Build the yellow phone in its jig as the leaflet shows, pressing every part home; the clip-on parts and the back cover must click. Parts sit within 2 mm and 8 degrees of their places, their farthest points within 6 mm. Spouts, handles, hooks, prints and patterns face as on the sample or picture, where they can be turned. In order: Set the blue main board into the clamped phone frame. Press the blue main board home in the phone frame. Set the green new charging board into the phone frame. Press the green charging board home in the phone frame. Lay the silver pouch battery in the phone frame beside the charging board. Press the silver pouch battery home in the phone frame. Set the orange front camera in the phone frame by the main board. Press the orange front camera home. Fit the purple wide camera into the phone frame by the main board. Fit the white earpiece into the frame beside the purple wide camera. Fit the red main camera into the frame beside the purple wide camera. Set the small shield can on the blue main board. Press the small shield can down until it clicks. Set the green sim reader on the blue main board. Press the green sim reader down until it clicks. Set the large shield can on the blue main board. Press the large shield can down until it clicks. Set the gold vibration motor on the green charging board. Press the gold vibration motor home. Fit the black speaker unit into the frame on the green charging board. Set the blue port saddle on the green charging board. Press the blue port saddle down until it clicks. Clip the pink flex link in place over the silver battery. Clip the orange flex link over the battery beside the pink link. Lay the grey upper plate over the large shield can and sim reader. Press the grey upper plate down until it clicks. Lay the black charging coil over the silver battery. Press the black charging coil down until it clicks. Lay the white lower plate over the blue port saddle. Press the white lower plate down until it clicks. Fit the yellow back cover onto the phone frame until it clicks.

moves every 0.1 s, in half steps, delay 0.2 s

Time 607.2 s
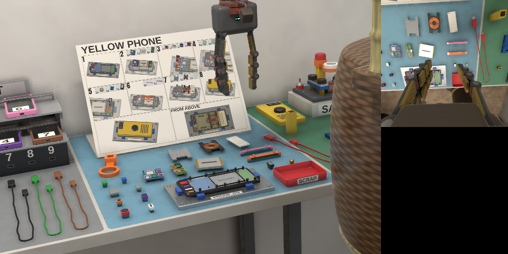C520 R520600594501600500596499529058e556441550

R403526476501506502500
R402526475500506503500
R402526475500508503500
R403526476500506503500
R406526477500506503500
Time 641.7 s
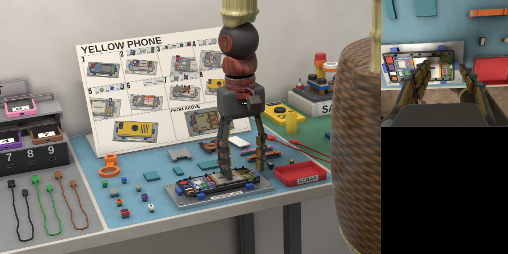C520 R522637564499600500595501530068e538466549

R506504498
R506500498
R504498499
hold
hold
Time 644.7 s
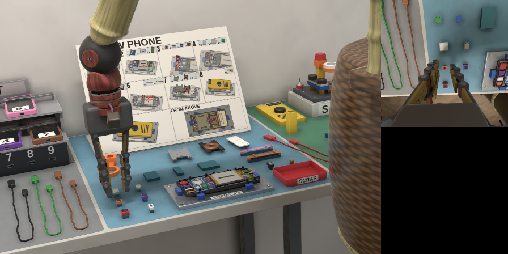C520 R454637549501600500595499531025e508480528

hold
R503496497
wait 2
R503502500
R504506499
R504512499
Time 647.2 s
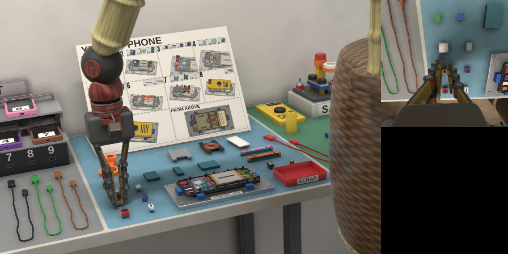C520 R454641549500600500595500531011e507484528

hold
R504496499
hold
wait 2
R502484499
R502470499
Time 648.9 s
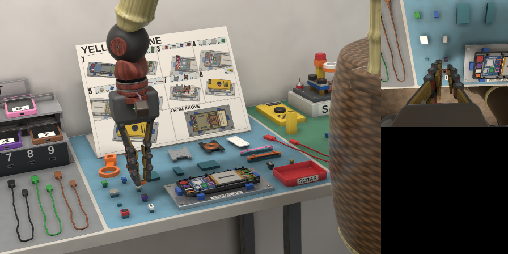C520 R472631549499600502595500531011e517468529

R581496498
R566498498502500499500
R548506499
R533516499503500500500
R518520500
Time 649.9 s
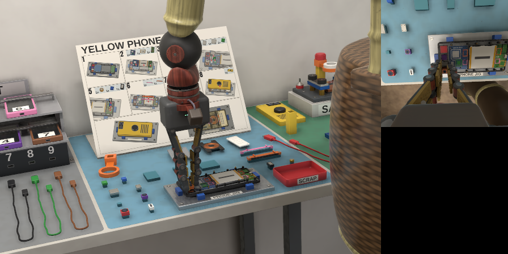C520 R492635549499600505595499530011e523467531

R503500497503500500500
R503502497504502502500
R503502497504502502500
R502500499
R502500499
hold
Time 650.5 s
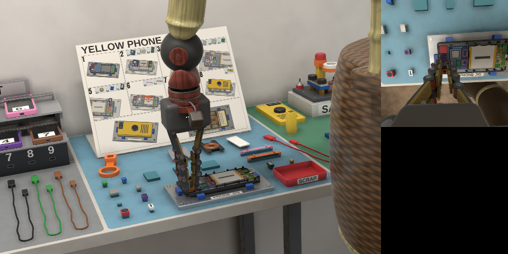C520 R493636549499600507596499529011e524468529

R503500497
R502502499
R504504499
R503508500
R504510499
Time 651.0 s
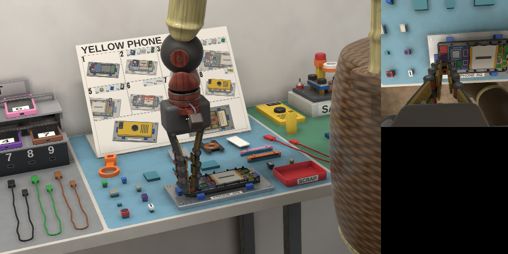C520 R492637549499600507596499529011e523469529

R503514497
hold
hold
R504506499
R504500499
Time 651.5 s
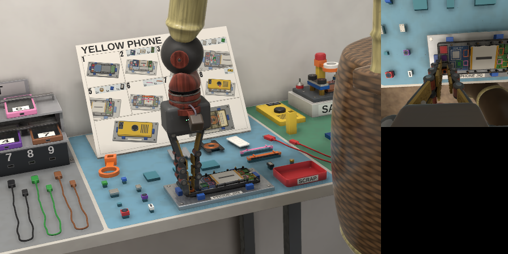C520 R492637549498600507596500529011e523470530

hold
hold
R503500497501500502510
R503500497501500502505
hold
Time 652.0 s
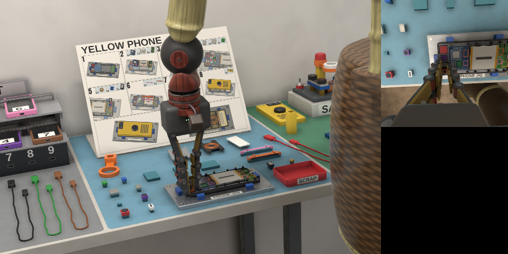C520 R492637549498600507596499529011e523469529

hold
hold
hold
R504498499
hold
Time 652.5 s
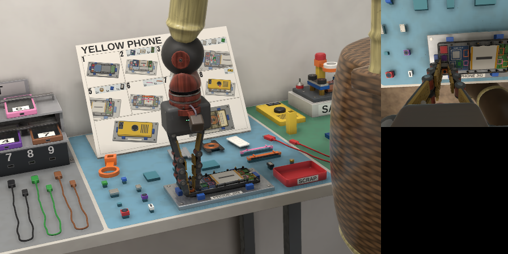C520 R492638549498600508596500529016e523469529

hold
R504490499
R503482497
R499480496495498504500
R498486494492498506500
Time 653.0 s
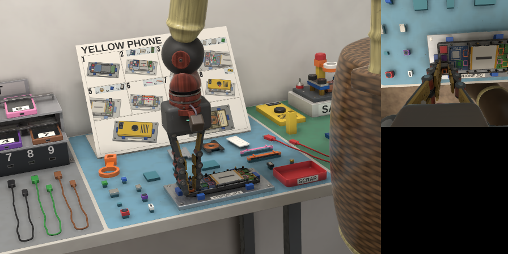C520 R493637549498600508596500529016e524468529

R499492496492500509500
R499494498492500509500
R499494496492500509500
R498496494490498510500
R496496493490498513500
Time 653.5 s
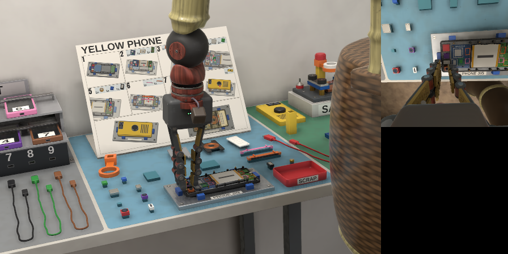C520 R492635548493600503595506530016e523465533

R498500494492500512500e534524500
R498502494494500508500
R497508497
R497512500
R502510499
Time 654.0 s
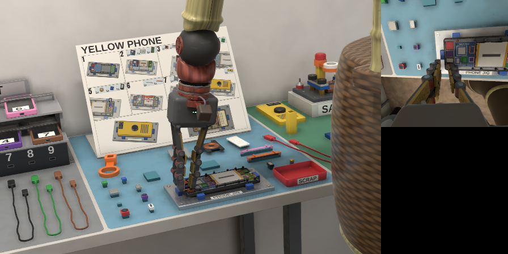C520 R490635547484599495594516529016e533469531

R502512499
hold
hold
R500504497
R502498499
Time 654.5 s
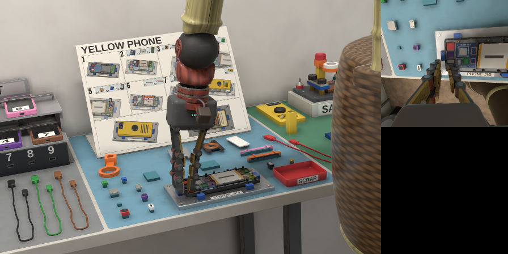C520 R490636547484599495594517529016e532471532

hold
R504498499
hold
hold
R504490499501500502510
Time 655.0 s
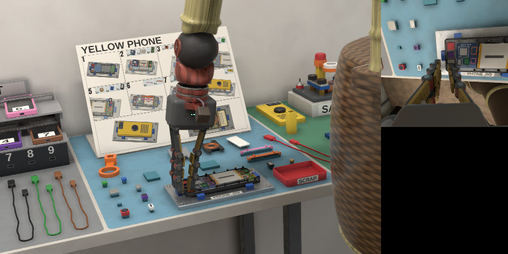C520 R490636547484599495594517530016e533470531

R502480499
R497470500500500500500
R491468502500500497500
R478478505501500494500
R461492509504500492500
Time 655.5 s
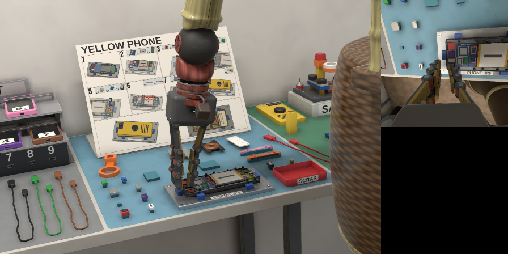C520 R489632547484599495594517529022e532466531

R442498511503500487500
R429500514504500486500e427518503
R430498516504500486500
R442498514505500488500
R459504510505500491500
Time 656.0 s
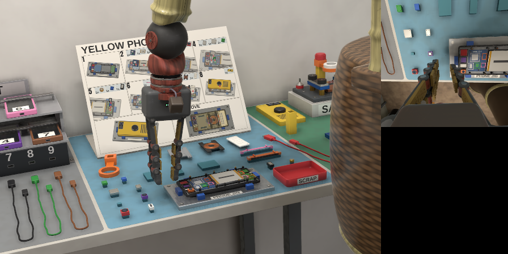C520 R478631549492600497595508530026e519465533

R474518506503500495500
R488526502
R496522501
R502512499
hold
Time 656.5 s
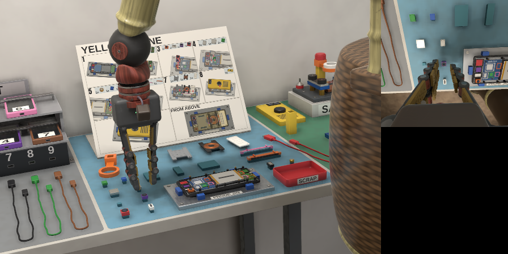C520 R468636552500600500595500530026e512474532

hold
hold
hold
R503502500
R503508500
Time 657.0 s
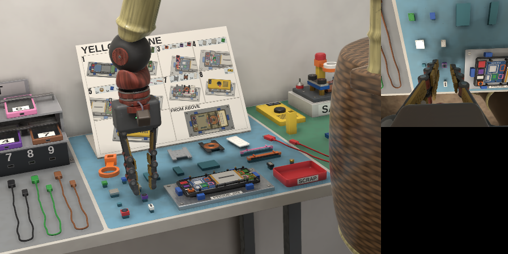C520 R468637552500600500595500530026e512474532

R503512500
R502514499
R502512499500500500500
R502508499
R503502500
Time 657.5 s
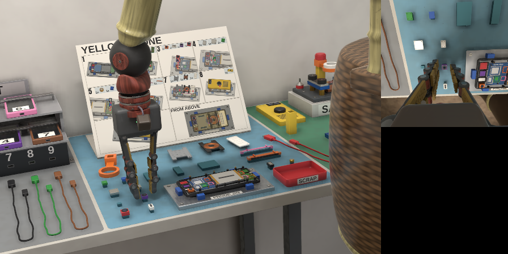C520 R468640552500600500595500530026e510477532

hold
hold
hold
R502496499500500500482
hold
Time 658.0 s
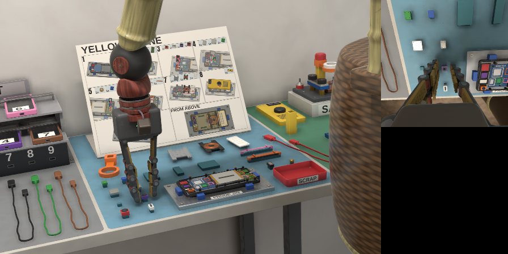C520 R468641552500600500595500530026e510478532

hold
hold
hold
hold
hold
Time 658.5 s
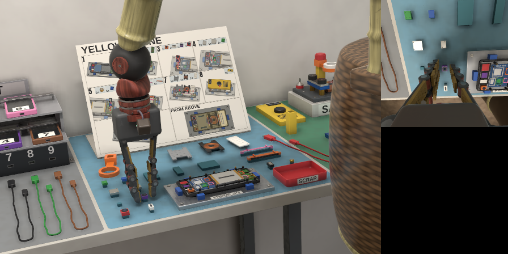C520 R468641552500600500595500530018e510478532

hold
hold
hold
hold
hold
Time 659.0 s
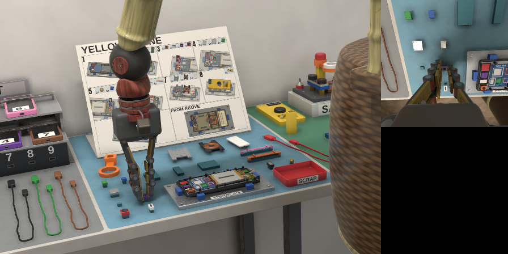C520 R468641552500600500595500530012e510478532

R503484497
R504470499
R504454499
R508450501
R521458503
R536472506
R559486506
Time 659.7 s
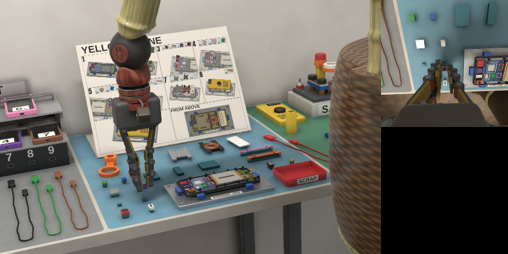C520 R469633552500600500595500530012e514470532

R573492510
R580496509
R573498507
R556504505502500499500
R538512505
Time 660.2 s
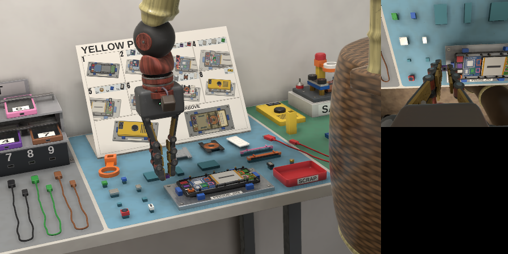C520 R482631554500600500595500530012e519465535

R521518501
R512518498
R503508500
hold
R502496499
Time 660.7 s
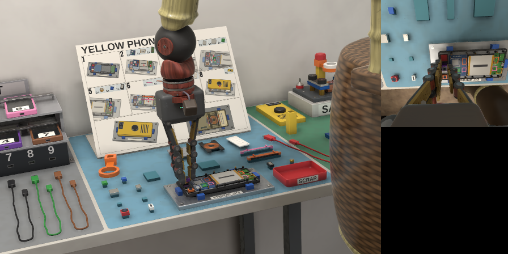C520 R491635555500600500595499530012e521467537

hold
hold
R502500499
R503502500
R503504500
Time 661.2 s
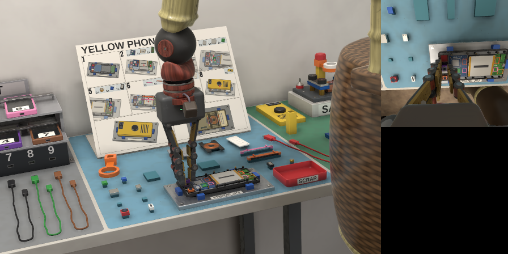C520 R490635555500600501595500530012e520467537

R503504500
R502504499
hold
R502500499
R504500499
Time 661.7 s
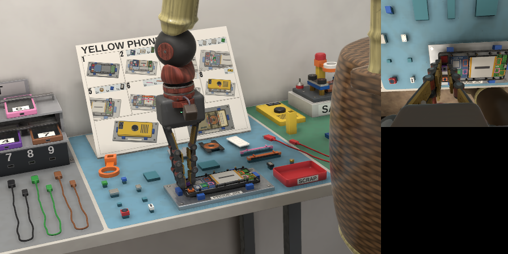C520 R490637555500600500595500530012e520469537

R504504499
R504508499
R502510499
R502514499
hold
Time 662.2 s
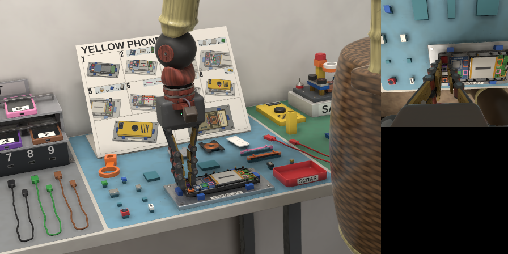C520 R490637555500600500595500530012e520470538

hold
R503506497
R503500497
hold
hold
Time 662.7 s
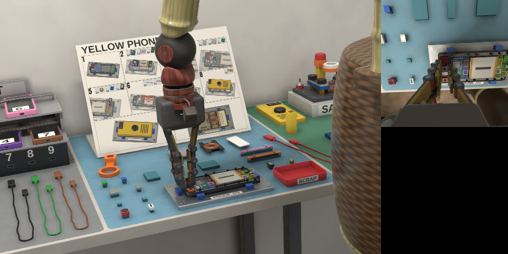C520 R490637555500600501595499530012e519470538

R503500497500500503510
R503500497500500503505
hold
hold
hold
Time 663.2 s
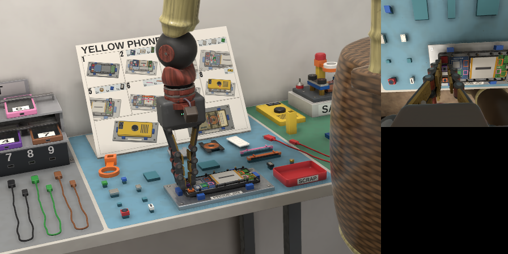C520 R490637555500600500595500530012e520469538

hold
R504500499
hold
hold
R504488499500500500512
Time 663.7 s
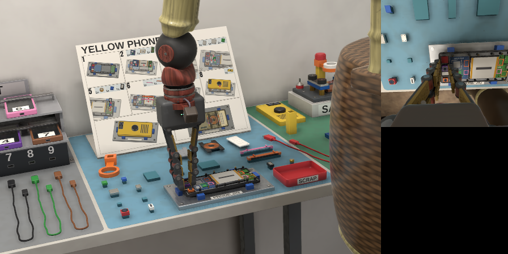C520 R490638555500600500595500530017e520469538

R504476499
R502464499500502500500
R497462497500508500500
R491472492500520500500
R487486487500534500500
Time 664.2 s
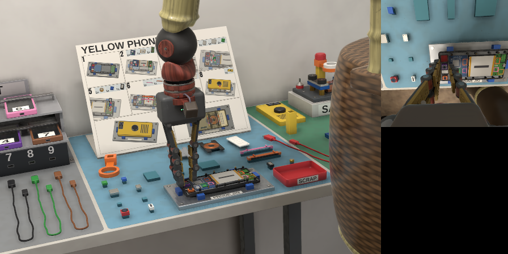C520 R490633555500600500596500529025e522465536

R479494481500550500500
R472496476500564500500
R470496470500576500500
R468496467500586500500
R465496467498590501500
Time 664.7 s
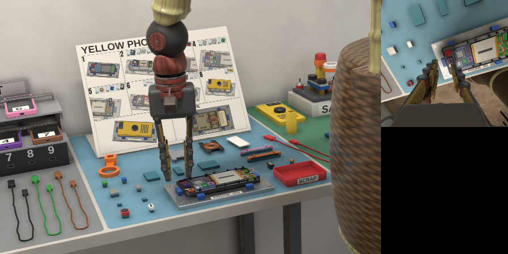C520 R485631550500600501600500490029e519464532

R462498466498590501500
R463498468498586501500
R465496470498582501500
R473496473498572501500
R478498479498558501500
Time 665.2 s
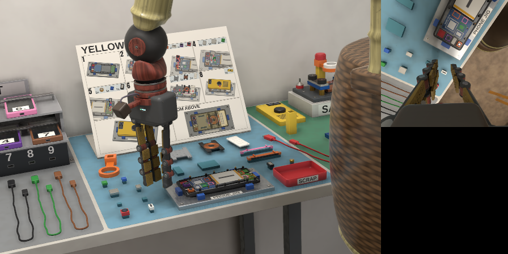C520 R476631543501600500571500430029e515466527

R484510484500542500500
R491520489500528500500
R498526494
R502522499
R504512499
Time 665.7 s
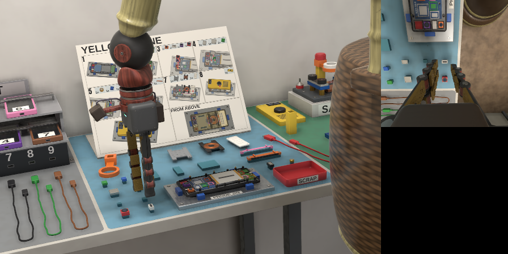C520 R470634538501600499531499405029e511470524

hold
hold
R503500500
R503508500
R503514500501502502500
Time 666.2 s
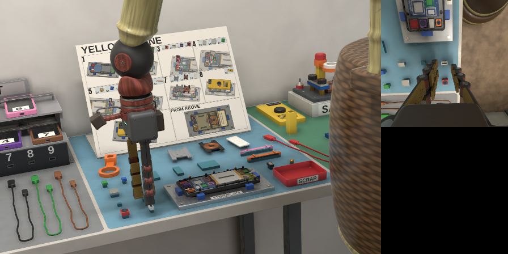C520 R470637538501600499531499405029e511472524

R502514499
R502510499
R502508499
hold
hold
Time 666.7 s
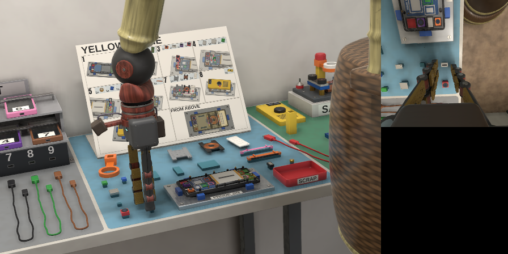C520 R470640538500600500530500405029e510475524

hold
R504496499500500500481
hold
hold
hold
hold
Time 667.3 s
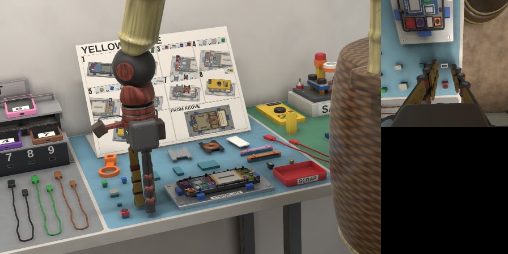C520 R471641538500600500530500405026e510476524

hold
hold
R502496499500500500494
hold
hold
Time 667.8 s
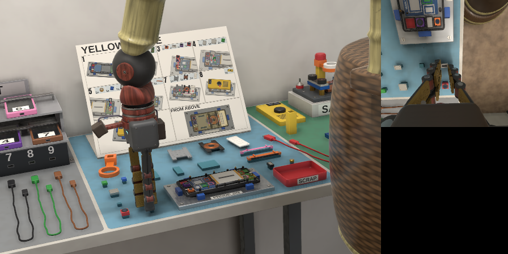C520 R471641538500600500530500405015e510476524

hold
hold
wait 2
R503484500
R503470500
R503454500500498500500
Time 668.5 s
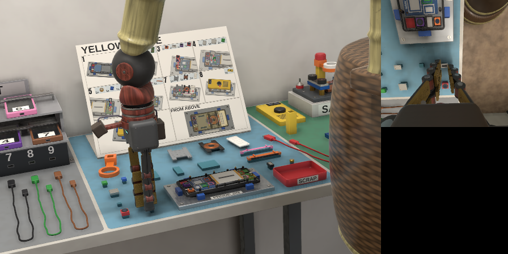C520 R470641538500600500530500405015e510475524

R506450501500494500500
R510458502500484500500
R516474507500472500500
R525486511500456500500
R531492516498440501500
